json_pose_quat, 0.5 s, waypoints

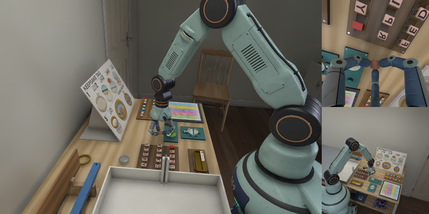R 368 -258 41, 1 0 -100, 98 -19 1, 22, tips 0 -21 132, 16 9 132, -16 9 132. Base. Camera 359 504 601, 1 -88 -48, -100 -4 6
{"arm": {"position": [0.368, -0.258, 0.041], "rotation": [0.002, 0.770, 0.638, 0.005], "gripper": 0.022, "thumb": [0.000, -0.021, 0.132], "index": [0.016, 0.009, 0.132], "middle": [-0.016, 0.009, 0.132]}, "base": [0.000, 0.000, 0.000]}

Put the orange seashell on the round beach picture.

{"arm": {"position": [0.250, -0.319, 0.038], "rotation": [0.000, 0.926, 0.378, -0.001], "gripper": 0.007, "thumb": [0.000, -0.018, 0.131], "index": [0.012, 0.007, 0.130], "middle": [-0.012, 0.007, 0.130]}}
